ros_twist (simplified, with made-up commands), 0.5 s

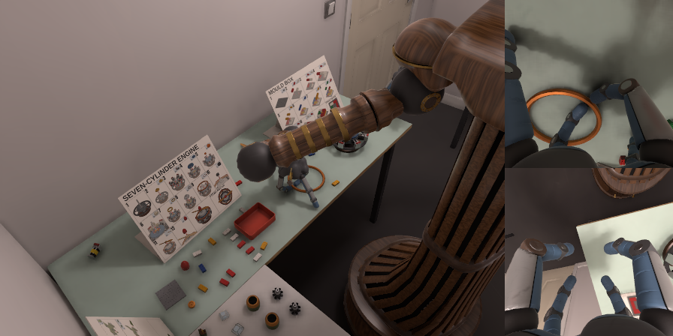R 516 -321 928, 0 0 -100, 71 70 0, 83, tips 0 -51 178, 52 0 179, 0 51 178, -52 0 179. L 462 361 800, 0 0 -100, -7 100 0, 14, tips 0 17 163, 146 0 157, 0 -17 163, -146 0 157. Base. Camera -408 981 1965, 64 -32 -70, -52 -85 -9

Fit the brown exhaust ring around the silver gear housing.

right_twist: {linear: {x: 0.000, y: 0.000, z: 0.000}, angular: {x: 0.00, y: 0.00, z: 0.00}}
right_gripper: {position: 0.083}
right_thumb: {thumb_x: 0.000, thumb_y: 0.000, thumb_z: 0.000}
right_index: {index_x: 0.000, index_y: 0.000, index_z: 0.000}
right_middle: {middle_x: 0.000, middle_y: 0.000, middle_z: 0.000}
right_ring: {ring_x: 0.000, ring_y: 0.000, ring_z: 0.000}
left_twist: {linear: {x: 0.000, y: 0.000, z: 0.000}, angular: {x: 0.00, y: 0.00, z: 0.00}}
left_gripper: {position: 0.000}
left_thumb: {thumb_x: 0.000, thumb_y: -0.008, thumb_z: -0.001}
left_index: {index_x: -0.003, index_y: 0.000, index_z: 0.002}
left_middle: {middle_x: 0.000, middle_y: 0.008, middle_z: -0.003}
left_ring: {ring_x: 0.000, ring_y: 0.000, ring_z: 0.000}
cmd_vel: {linear: {x: 0.000, y: 0.000}, angular: {z: 0.000}}
